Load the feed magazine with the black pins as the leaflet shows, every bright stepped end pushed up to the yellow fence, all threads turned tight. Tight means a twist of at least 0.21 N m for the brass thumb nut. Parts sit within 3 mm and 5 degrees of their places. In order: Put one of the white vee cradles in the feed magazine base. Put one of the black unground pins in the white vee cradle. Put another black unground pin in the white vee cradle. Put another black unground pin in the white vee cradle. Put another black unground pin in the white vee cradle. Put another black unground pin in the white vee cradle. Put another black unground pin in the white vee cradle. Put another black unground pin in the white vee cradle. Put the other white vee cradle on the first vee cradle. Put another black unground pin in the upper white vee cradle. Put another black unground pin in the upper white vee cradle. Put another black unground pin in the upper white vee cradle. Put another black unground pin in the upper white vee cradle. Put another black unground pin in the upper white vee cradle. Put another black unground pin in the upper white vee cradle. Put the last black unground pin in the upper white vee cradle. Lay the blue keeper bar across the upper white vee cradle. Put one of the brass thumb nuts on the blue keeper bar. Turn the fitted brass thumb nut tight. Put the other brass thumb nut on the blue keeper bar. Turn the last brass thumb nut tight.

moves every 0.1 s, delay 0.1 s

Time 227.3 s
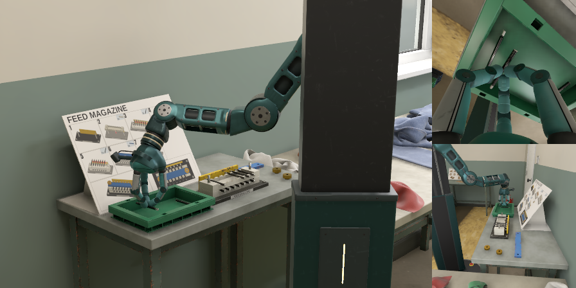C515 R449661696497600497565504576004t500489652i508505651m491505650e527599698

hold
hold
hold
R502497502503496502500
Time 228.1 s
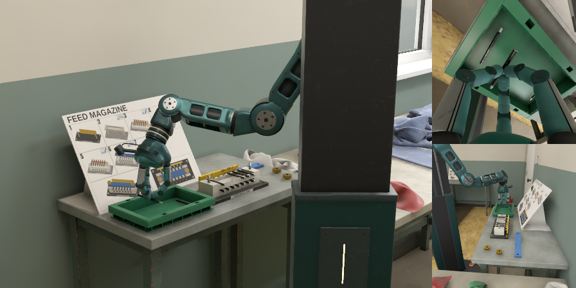C515 R451656698489599507552500585004t500489652i508505651m491505650e530602697

R519486516523471505500
R519488517524468503500
R519491517525465501500
R519494517526463499500
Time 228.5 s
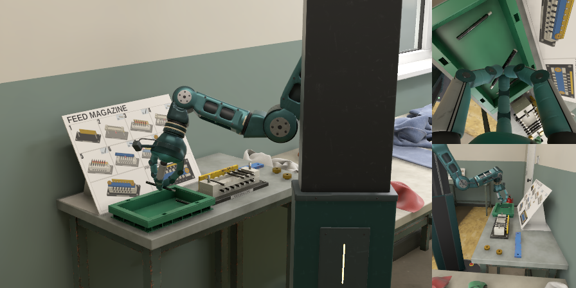C515 R459650706474592530514473595004t500489652i508505651m491505650e539606694

R520495517526462498500
R520497518525462497500
R521498519525462496500
R522500520524462495500
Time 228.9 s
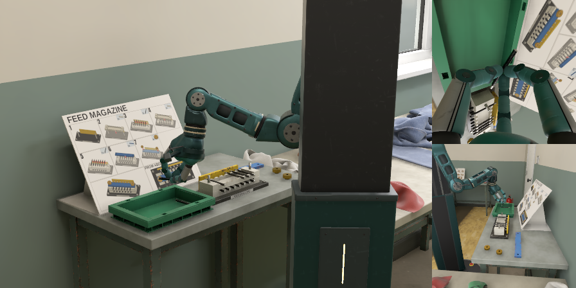C515 R466648713455579542466442574003t500489652i508505651m491505650e547609692

R522500519523462494500
R522501519522463492500
R522500519521464491500
R522500520520465488500
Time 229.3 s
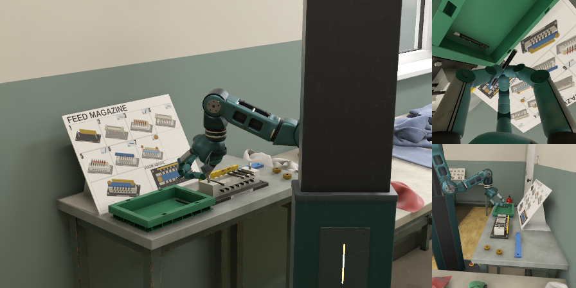C515 R475648721440571537433430525003t500489652i508505651m491505650e558612691

R521500520519466486500
R520500520517468484500
R520500519515470482500
R520499519513473480500
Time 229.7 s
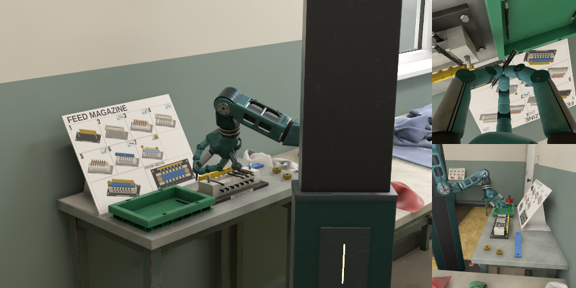C515 R484647729439575526421445473003t500489652i508505651m491505650e565613691

R520499519511476478500
R519500520508480478500
R518502519504483478500
R516507519501487478500
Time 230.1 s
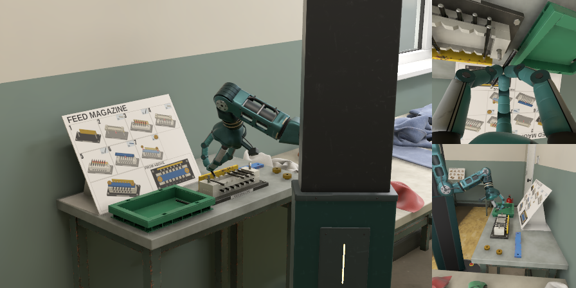C515 R492648737456588520423475442003t500489652i508505651m491505650e563612692

R513511518498490477500
R509517515494492478500
R505519512492494480500
R501518508492496484500
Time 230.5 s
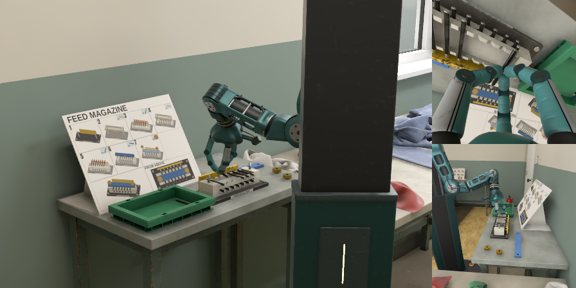C515 R498653744483598510427495431003t500489652i508505651m491505650e554611697

R500514505493498488500
R499510503495499492500
R499506502497500495500
R498503502
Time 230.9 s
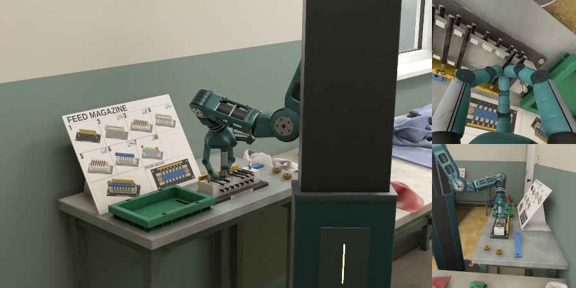C515 R498659746499600501429500429003t500489652i508505651m491505650e545608702

R498501502
R498501502
hold
hold
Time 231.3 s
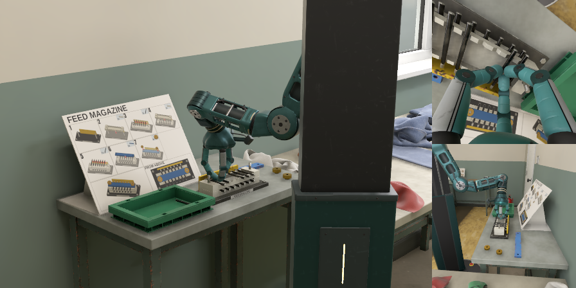C515 R498660746500600500429500430003t500489652i508505651m492505650e543607703

hold
Rt500503498m502499499
Rt500500499i501500500m499500500
Rt500497500i504502501m496502501
Rt500496501i505503502m495503502
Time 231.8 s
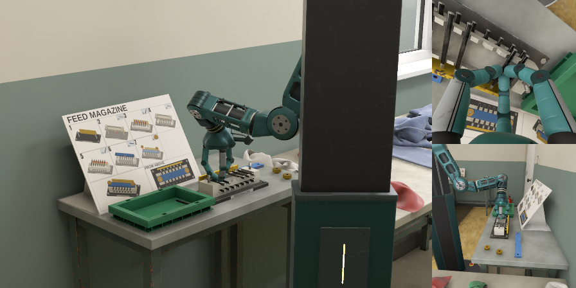C515 R498660746500600500429500430005t500488651i508505651m491505650e543607703

R500499500
R500498500
R500495499501501504500
R500491498503504511500
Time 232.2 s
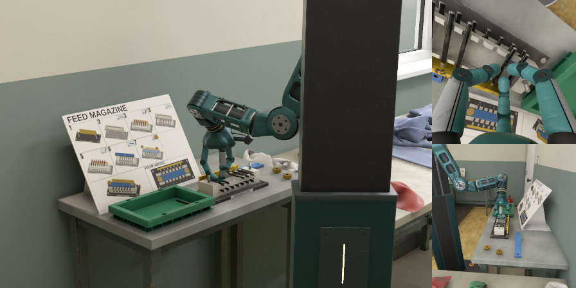C515 R497659746500600501429500430013t500485652i513507653m487508652e543607703

R498485494506508519500
R493480488507511525500
R487480481505515528500
R481484476501518529500
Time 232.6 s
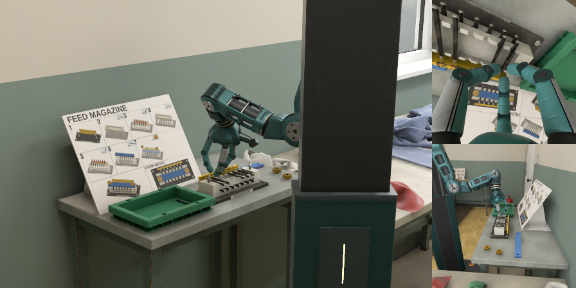C515 R495653743472596510423484438014t500484652i513507653m487508652e553610698

R477491474497522528500
R476498474492527526500
R477503475487532523500
R477504476483536520500
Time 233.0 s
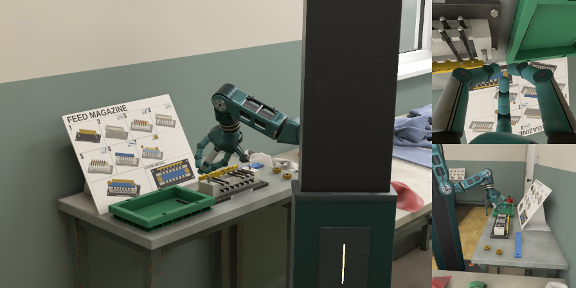C515 R485649733444580520419451468014t500484652i513507653m487508652e562612693

R477504476481539517500
R477503476479541513500
R476503475477543510500
R475503476476545507500
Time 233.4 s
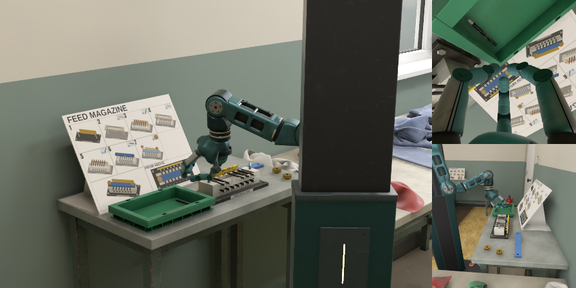C515 R475650723441574533431433527014t500484652i513507653m487508652e560612692

R475503476475546504500
R475502476474546501500
R475502477473546499500
R475502478473546499500
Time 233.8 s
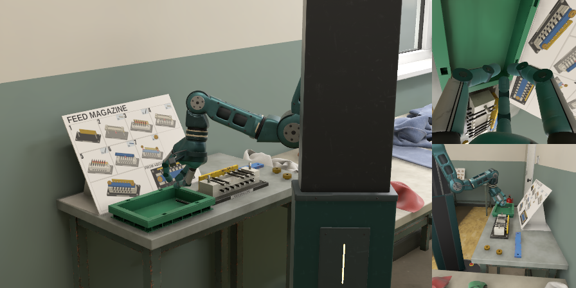C515 R466652713462584538471450582014t500484652i513507653m487508652e548609693

R475503478473544499500
R475503478473542499500
R476505479474538498500
R477508480476534496500
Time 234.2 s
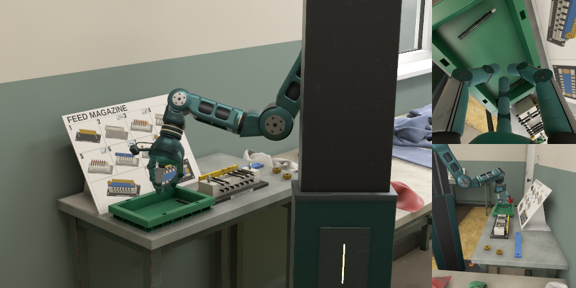C515 R456653703483596521527484595014t500484652i513507653m487508652e536605695

R478511482480527494500
R480512484484520493500
R485511488490512494500
R490509492496506497500
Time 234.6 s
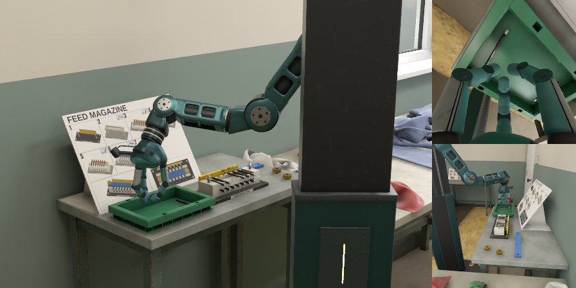C515 R448658695496600498558504581014t500484652i513507653m487508652e527599697

R495505495
R499502498500500501500
hold
hold
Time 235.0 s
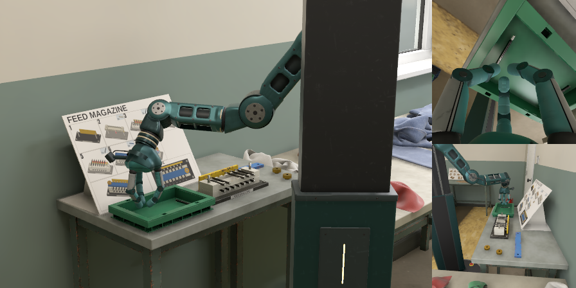C515 R447660693498600496560504580014t500484652i513507653m487508652e523597697

hold
R499509501
R499517501
R500518501
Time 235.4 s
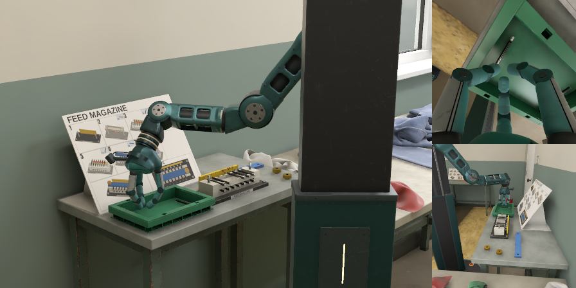C515 R446662693498600496560504580014t500484652i513507653m487508652e523597698

R500514501
R500510500
R500507500
R502504502
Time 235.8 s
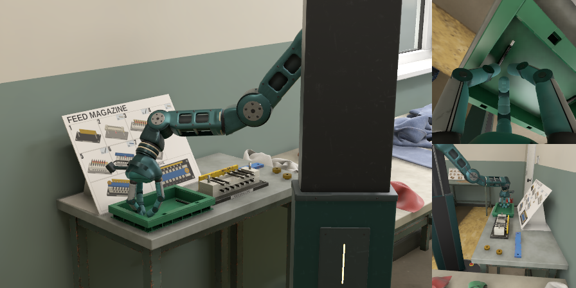C515 R446668694498600496560504580014t500484652i513507653m487508652e522596698

R504501505
R506498507
R506494506
R503487504
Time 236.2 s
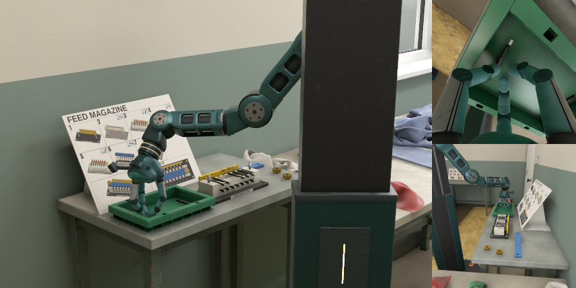C515 R448668696497600496560504580014t500484652i513507653m487508652e523597698

R500482502
R500487500
hold
hold
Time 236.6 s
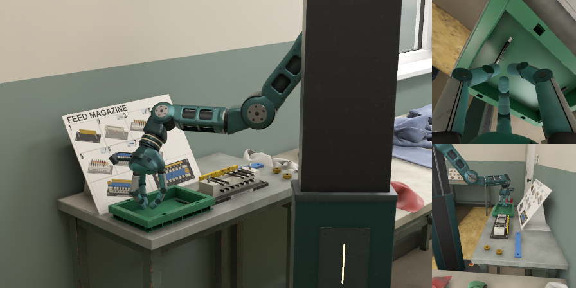C515 R448662696497600496560504580014t500484652i513507653m487508652e525598699

hold
R498498500
R497497499
R496496498
R496496497
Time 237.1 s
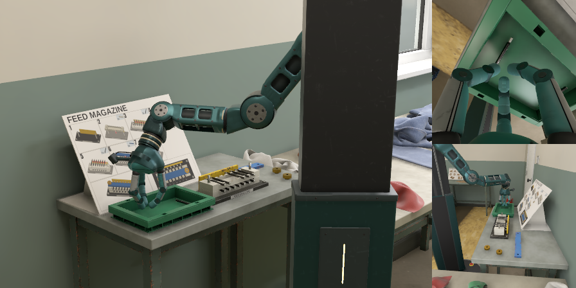C515 R448662696497600496560504580014t500484652i513507653m487508652e524598699

R495495498
R496496499
hold
hold
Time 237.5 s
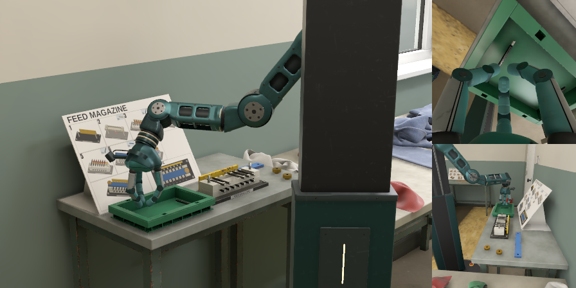C515 R446660695497600496560504580014t500484652i513507653m487508652e522597698

hold
R500503500
R501508500
R501514501
R501518501
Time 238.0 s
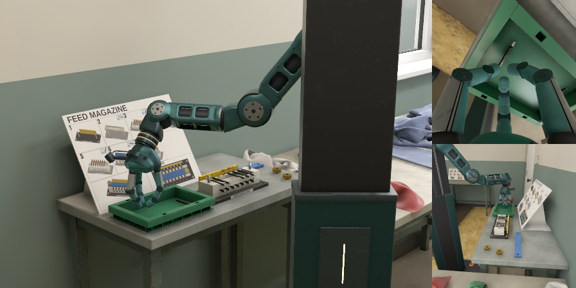C515 R446661695497600496560504580014t500484652i513507653m487508652e522596698

R500516501
R500513500
R500509500
R500507500
